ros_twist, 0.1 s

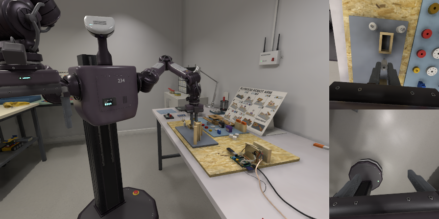R 425 -323 298, 0 0 -100, 0 -100 0, 110. L 235 473 79, 0 0 -100, 50 87 0, 15. Base. Camera 847 -339 410, -72 66 -23, 68 73 -3

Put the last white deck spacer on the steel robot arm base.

right_twist: {linear: {x: 0.000, y: 0.000, z: 0.000}, angular: {x: 0.00, y: 0.00, z: 0.00}}
right_gripper: {position: 0.110}
left_twist: {linear: {x: 0.000, y: 0.000, z: -0.025}, angular: {x: 0.00, y: 0.00, z: 0.00}}
left_gripper: {position: 0.000}
cmd_vel: {linear: {x: 0.000, y: 0.000}, angular: {z: 0.00}}
